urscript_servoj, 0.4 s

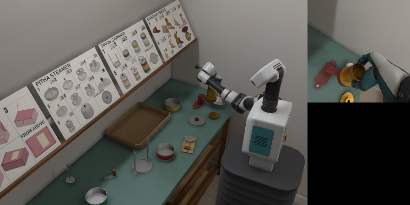R joints 37 39 69 -6 -102 77, 449 -628 177, 1 0 -100, -19 -98 -1, 51, tips 14 14 124, 23 80 126, 6 79 125, -10 42 56, -22 41 51. Torso joints 369. Base. Camera -123 1372 1457, 38 -73 -57, -89 -46 0
servoj([0.6490, 0.6757, 1.1982, -0.0964, -1.7865, 1.3422])
rq_move(119)
set_thumb([0.014, 0.014, 0.124])
set_index([0.023, 0.080, 0.126])
set_middle([0.006, 0.079, 0.125])
set_ring([-0.010, 0.042, 0.056])
set_little([-0.022, 0.041, 0.051])
set_torso([0.369])
set_base([0.000, 0.000, 0.0000])

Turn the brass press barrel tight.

servoj([0.5770, 0.7209, 1.2915, -0.0084, -1.7320, 1.2324])
rq_move(110)
set_thumb([0.015, 0.010, 0.124])
set_index([0.023, 0.083, 0.126])
set_middle([0.006, 0.082, 0.125])
set_little([-0.021, 0.040, 0.052])
set_base([0.000, 0.000, 0.0001])
